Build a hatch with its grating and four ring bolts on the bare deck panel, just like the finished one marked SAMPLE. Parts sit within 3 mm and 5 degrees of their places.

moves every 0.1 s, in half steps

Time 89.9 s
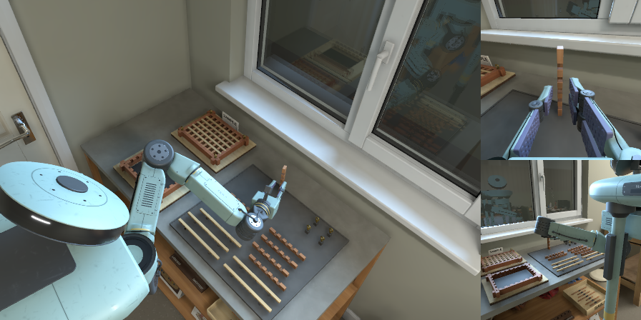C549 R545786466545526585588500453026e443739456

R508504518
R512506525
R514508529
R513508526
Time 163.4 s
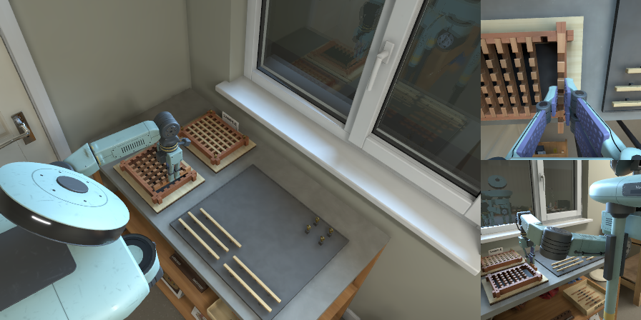C549 R448790482499600497565499424009e376738430

R477524525501494501500
R493516510
R499508501
hold
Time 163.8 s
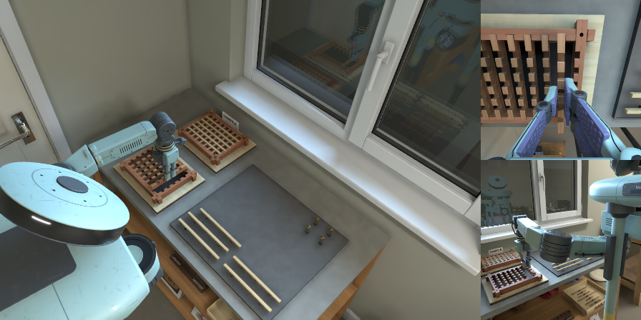C549 R443795487498600498569500427009e375740430

hold
hold
R500502500
R501506501
R503510500
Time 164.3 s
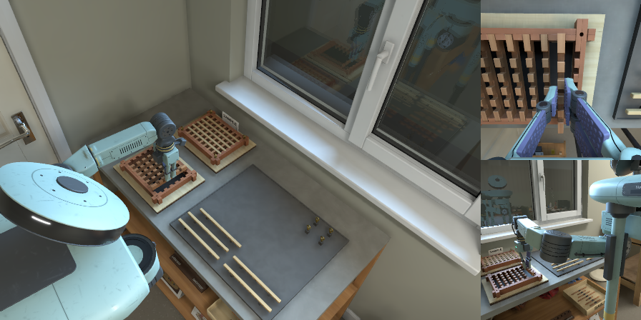C549 R443795487498600498569500427009e375740431

R501510499
R500508500
R501504501
R501504501
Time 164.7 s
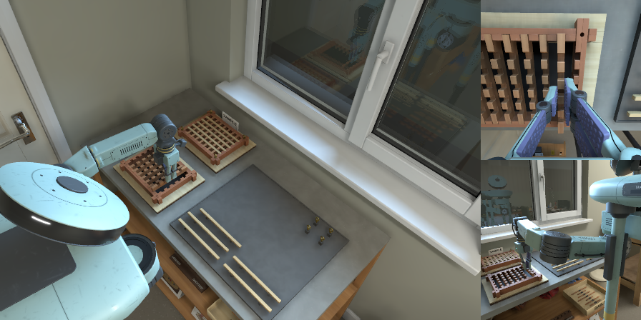C549 R444797487498600498569500427009e375741431

R501504501501500499500
R500506500503500497500
R500508500503500497500
R499512499503500497500
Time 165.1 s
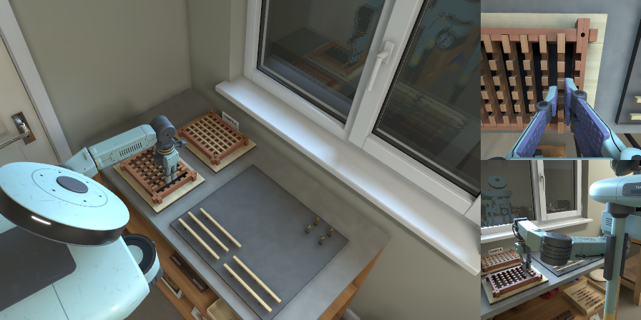C549 R444798487500600499569500427009e374741430

R499512499
R500510500
R501510501
R500510500
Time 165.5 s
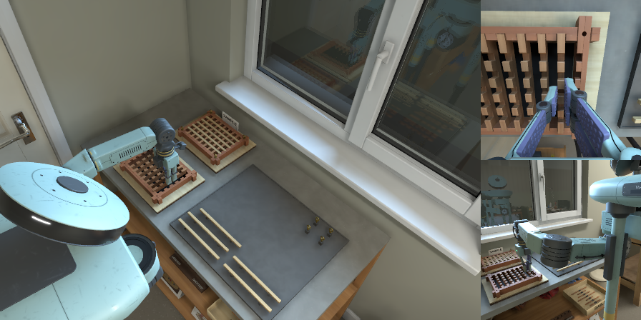C549 R444801487500600500569500427009e374743430

R500510500
R500508500
hold
hold
R500504500500500500510
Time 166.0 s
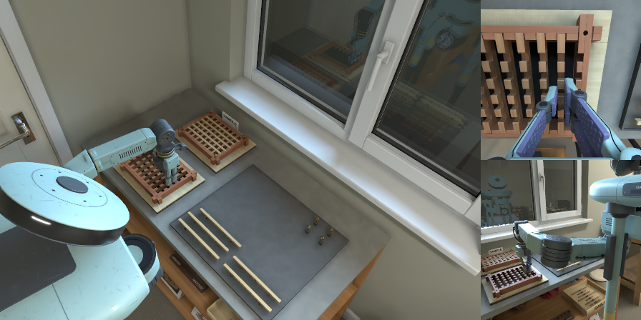C549 R444802487500600500569500427009e373743430

R500504500500500500505
hold
hold
R501490499
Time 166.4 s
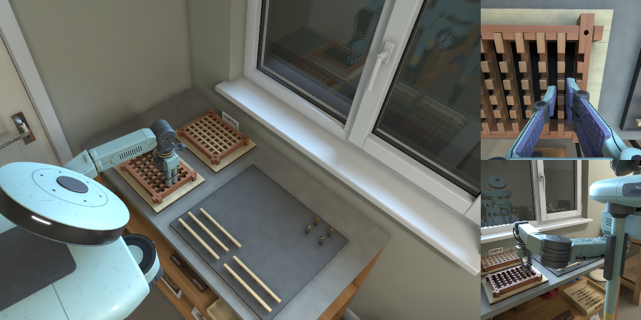C549 R444802487500600500569500427015e373743430

R501474499
R508462488500506500500
R522456471500514500500
R531460458500524500512
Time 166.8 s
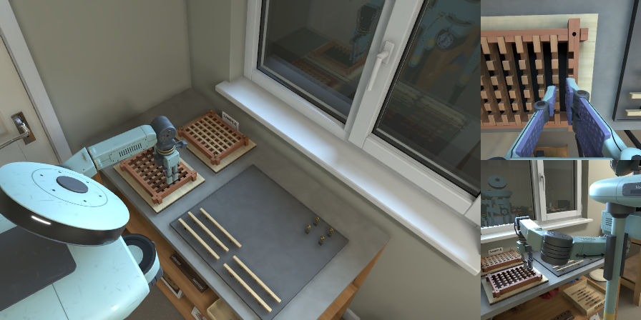C549 R446795484500600500565500424015e374740429

R535474454500532500500
R537486452500536500500
R535492454500538500500
R537496452499538501500
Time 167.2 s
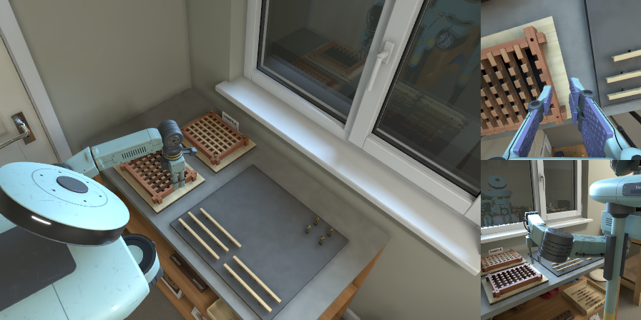C549 R452791475500600501547501412027e375738430

R537498452497538500500
R535500454499538499500
R534500452499538499500
R537500452500538500500
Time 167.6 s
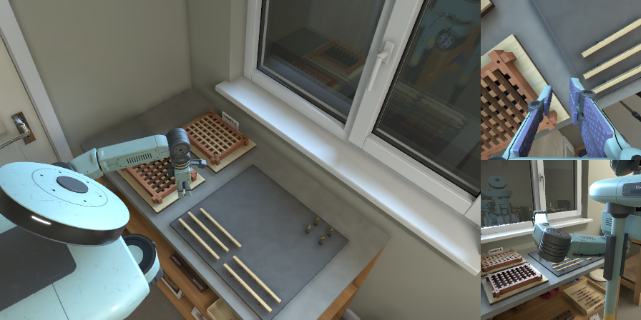C549 R461791464500600500518500402027e377739432

R538500451500538500500
R537500452500536500500
R535500454499536499500
R535500454499538499500
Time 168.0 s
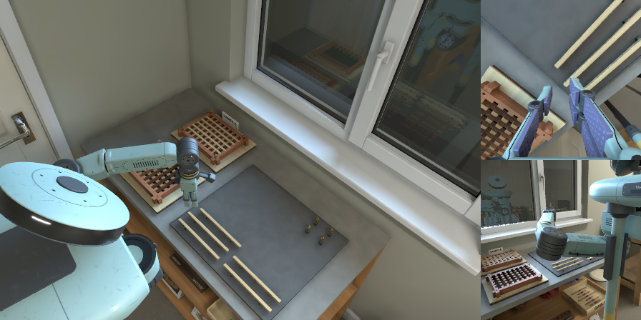C549 R469791454500600501490501400027e381739436

R537500452499538499500
R535502451500536500500
R534502452500536500500
R537504452500538500500
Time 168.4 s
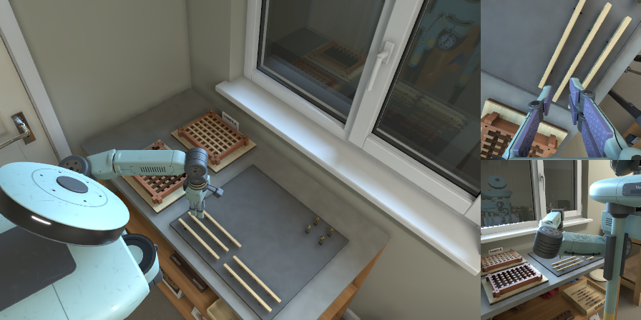C549 R475791445500600501467501406027e386740440

R537504452497538500500
R535508454497538500500
R534512455500538500500
R534518455500534500500
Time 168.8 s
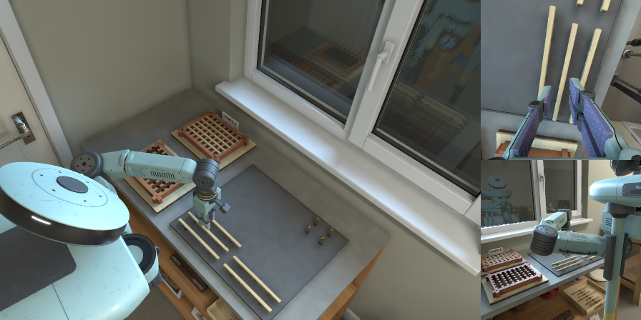C549 R483792435500600500441500419027e395741446

R531528458500528500500
R525532468499520499500
R514528483499512499500
R503516494
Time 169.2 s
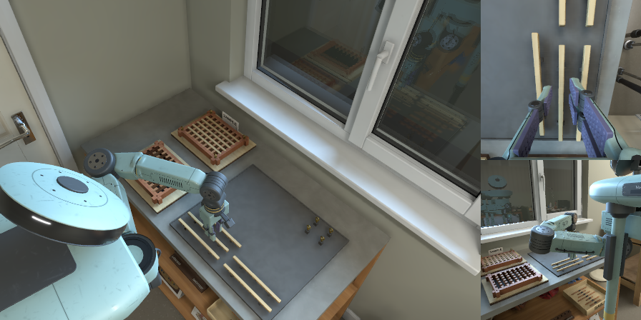C549 R489798427500600500428500431027e402743450

R500506500
hold
hold
R500508500
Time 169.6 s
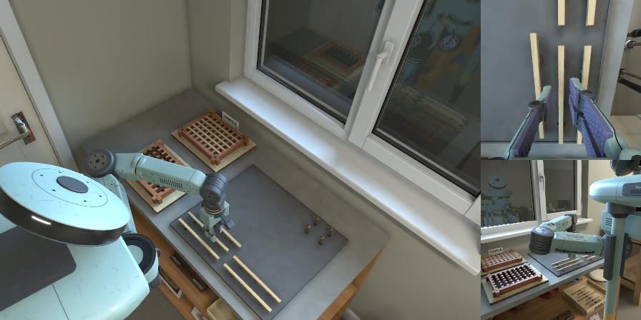C549 R489800427500600500427500432027e402744450

R500518500
R499524501
R499526501
R499520499
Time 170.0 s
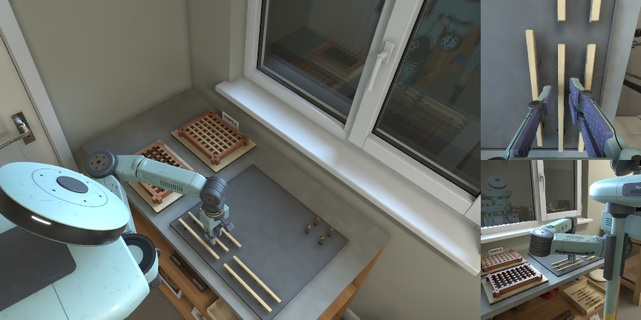C549 R489804427500600500427500432027e401746450

R501514499
R500506500
hold
hold
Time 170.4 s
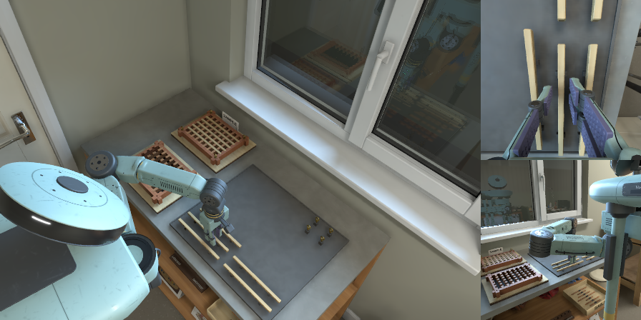C549 R489806427500600500427500432027e401747450

R500500500500500500473
hold
hold
hold
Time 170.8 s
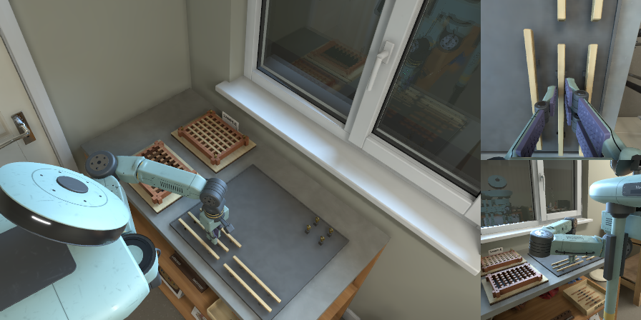C549 R489806427500600500427500432013e401747450

hold
hold
R500498500
R500486500
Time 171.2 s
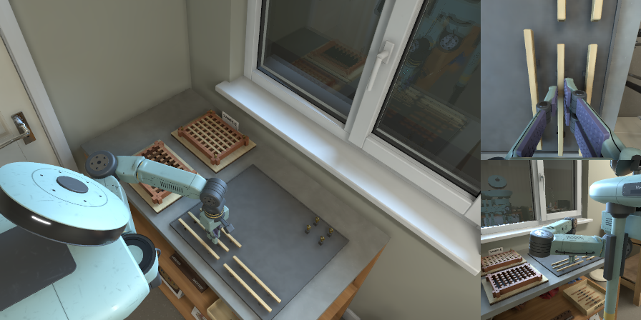C549 R489805427500600500427500432009e401747450

R497468503
R489448517
R480436536
R466444562501500501500
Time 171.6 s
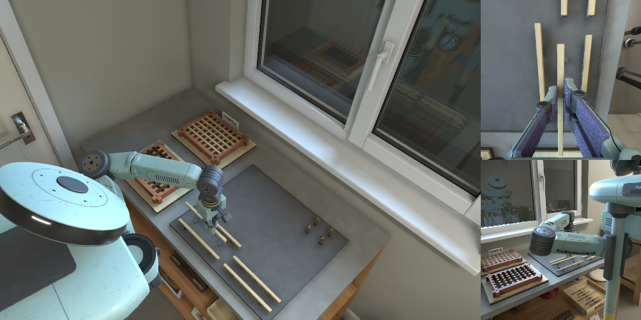C549 R486794432500600500427500432009e398743448

R454464581
R449482592
R448492596e452498469
R446500595e459484467
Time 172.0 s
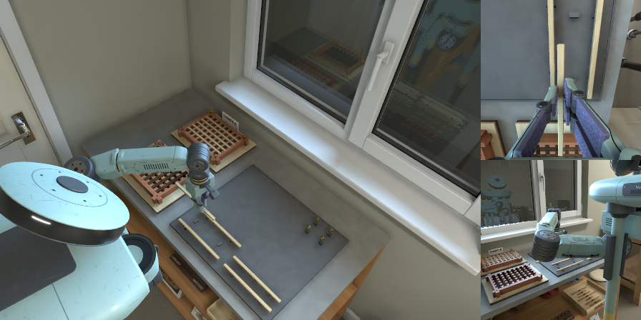C549 R477791449500600500427500432009e388744442

R445500596e465492473
R446500598e475504482
R446502598
R446502598503500503500
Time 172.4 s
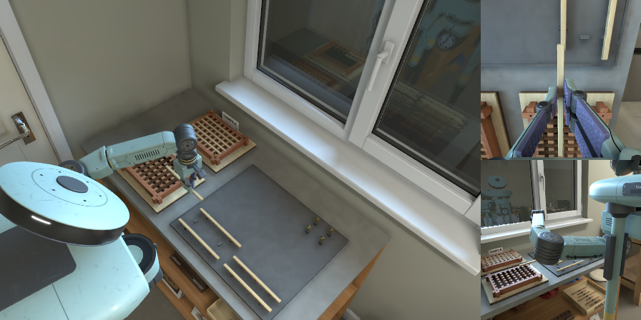C549 R464791472500600500427500432009e382744438

R446500595
R446502595
R448506596
R450512593504500501500
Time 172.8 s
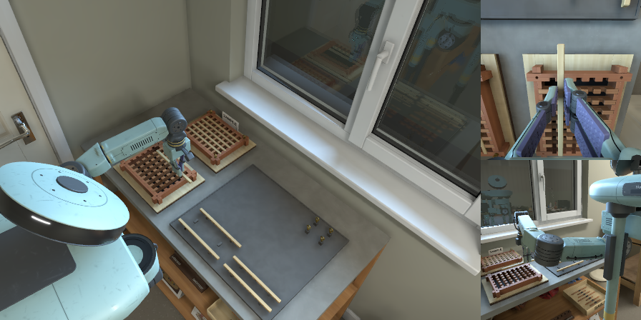C549 R452791492499600500427499432009e382746438

R456518582
R469522559
R481526537
R493520516
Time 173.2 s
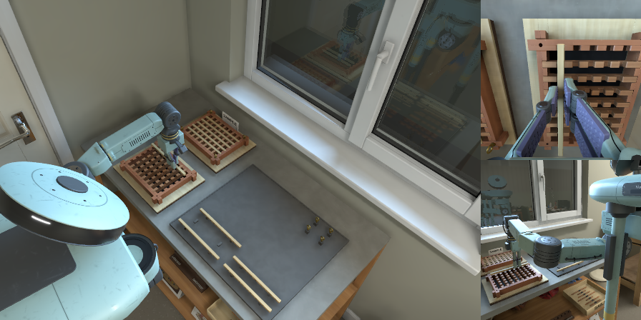C549 R446796503499600501427500432009e383748440

R499512504
hold
hold
hold
R500504500
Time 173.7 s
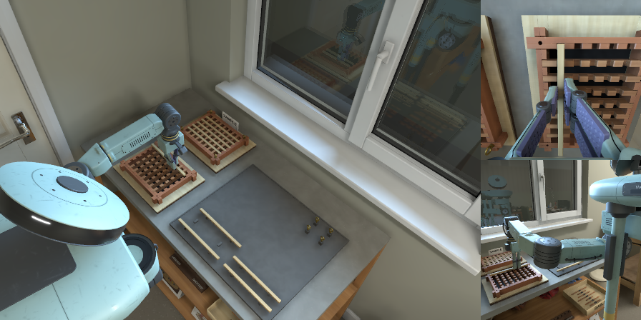C549 R446797503499600502427500432009e383749440

R500508500
R500512500
R500510500
R500508500499500499500
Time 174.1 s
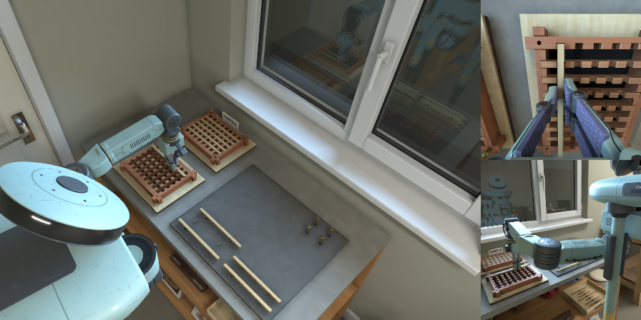C549 R446799503499600502427500432009e383750440

R501504499
R503502497
R501502499499500499500
R500502500
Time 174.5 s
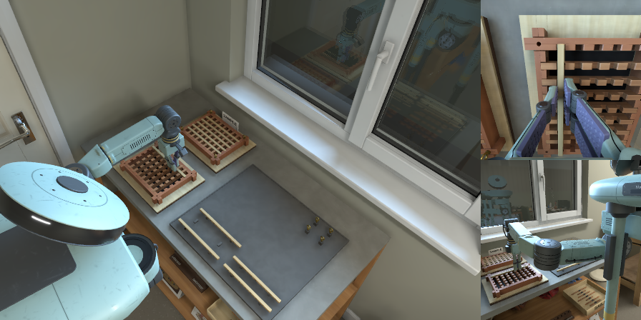C549 R446799503500600501427500432009e383750440

R499504501499500499500
R500502500499500499500
hold
R500500500
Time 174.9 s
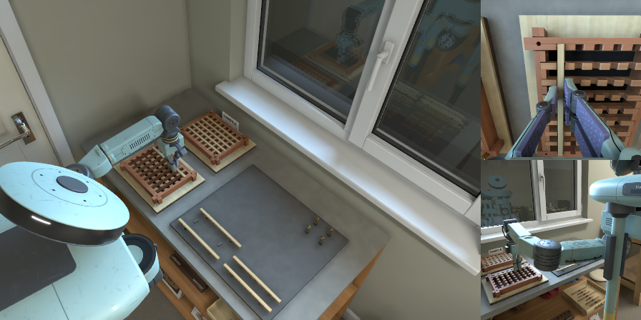C549 R446800503501600500427500432009e383751440

hold
hold
R500500500500500500510
R500500500500500500507
hold
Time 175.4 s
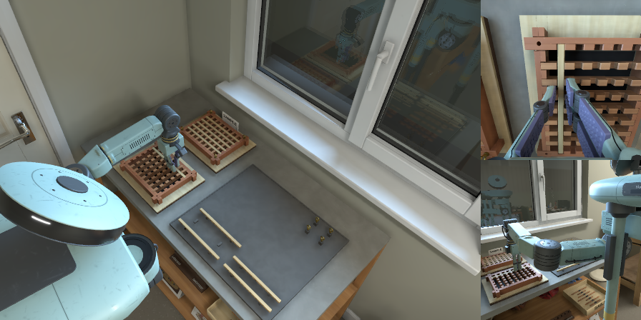C549 R446800503501600500427500432016e383751440

hold
hold
R500498500
R500492500
R500490500
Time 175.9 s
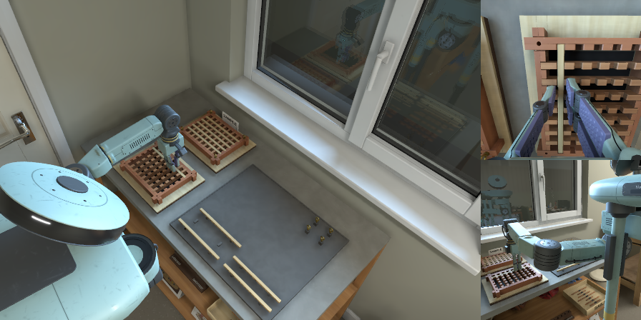C549 R446800503501600500427500432017e383751440

hold
R500498500
R500498500501500501490
hold
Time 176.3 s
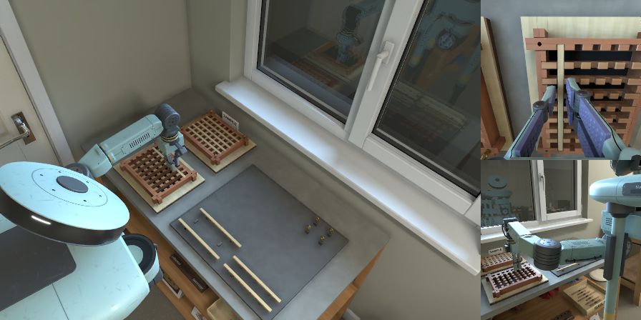C549 R446798503501600500427500432016e383750440

R500500500500500500500
hold
R500502500
R500506500
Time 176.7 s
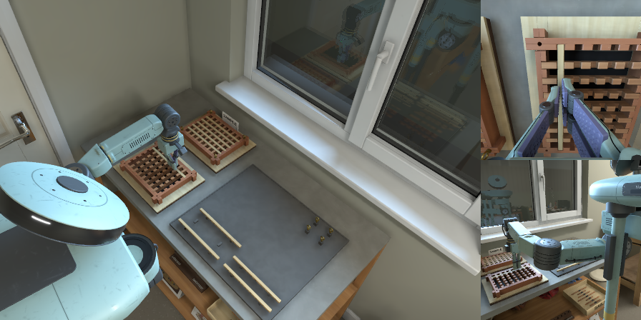C549 R446798503500600500427500432003e383750440

R500512500
R500512500
R500510500
hold
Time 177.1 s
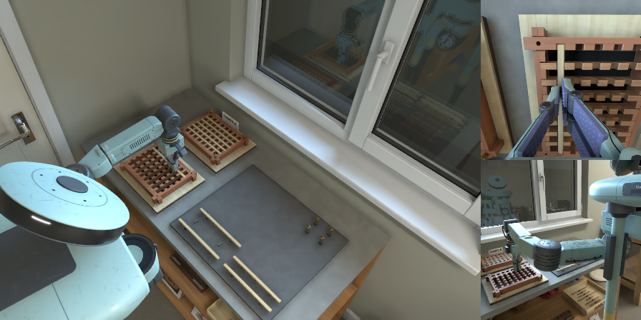C549 R446800503500600500427500432003e382751440

hold
R501488496
R505472489
R517458461
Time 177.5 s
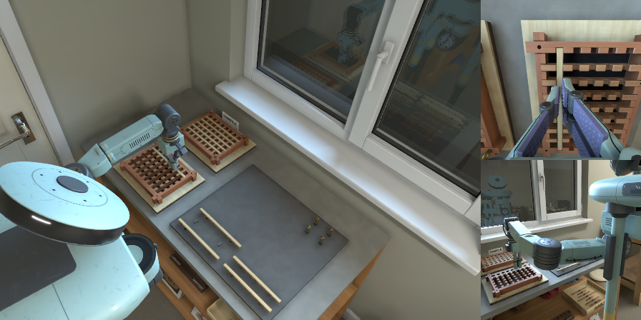C549 R447796501500600500427500432003e382750440

R528458433500500500523
R536470410
R541486401
R545494394
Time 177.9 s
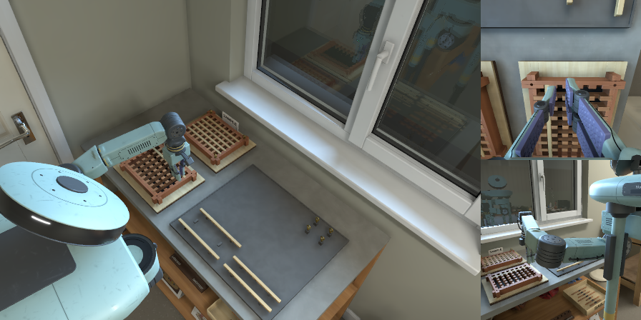C549 R455791482500600501427501432019e379746436

R545498394
R545500394
R544502393
R545500394
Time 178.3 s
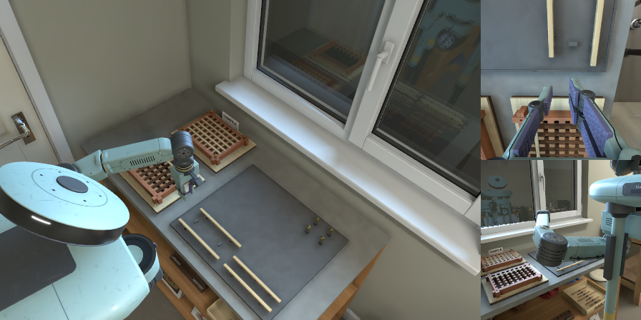C549 R464791460500600501427501432026e378744435

R545500391
R545500391
R546502393
R545508394
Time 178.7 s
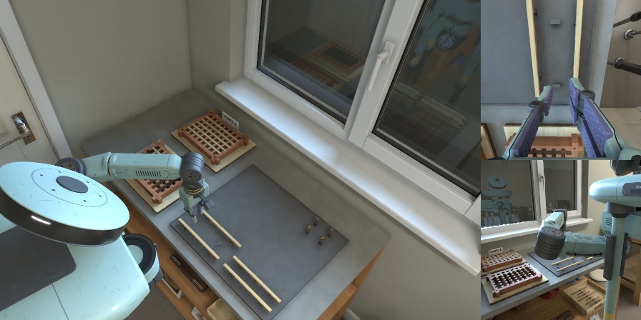C549 R474791437500600501427501432026e383740437

R545514397
R537526411
R528534433
R517532458
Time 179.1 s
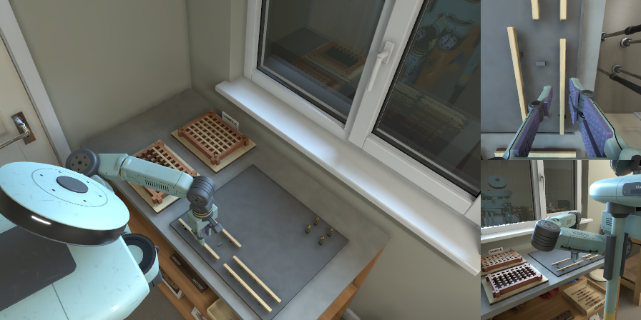C549 R480797420500600501427500432026e392736443

R509524481
hold
hold
R500500500
